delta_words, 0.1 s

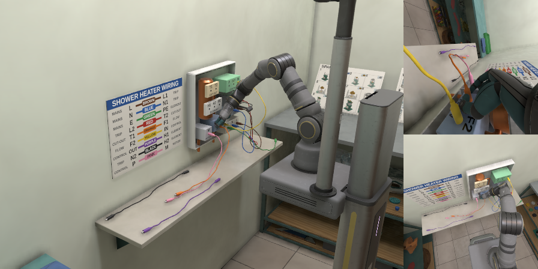R 75 649 1741, -45 87 22, -44 0 -90, 3, tips 19 26 90, 16 46 92, 6 38 53. Base. Camera 835, 0 37 93, 100 -1 0

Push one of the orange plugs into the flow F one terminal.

R right 2 up 1 near 1 tipaway 0 open 2t499498500i500501500m500499500 B500500500
